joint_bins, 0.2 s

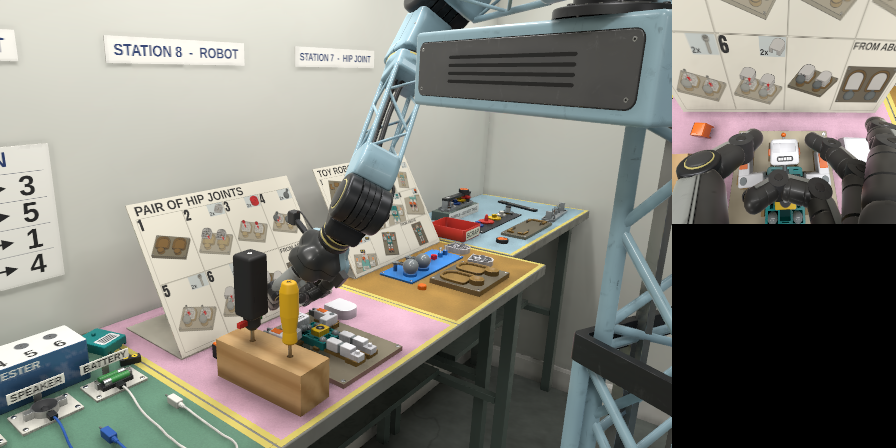R joints 11 87 33 125 10 -66 42, 557 243 86, 60 22 -77, 36 -93 2, 56, tips 0 -40 176, 30 110 169, 0 39 178, -30 -25 119. Torso joints 818. Camera -384 599 510, 87 -42 -27, -43 -90 1

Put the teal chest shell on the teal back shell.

130 116 133 138 136 129 127 94 128 128 128 128 128 128 128 128 128 128 128 128 128
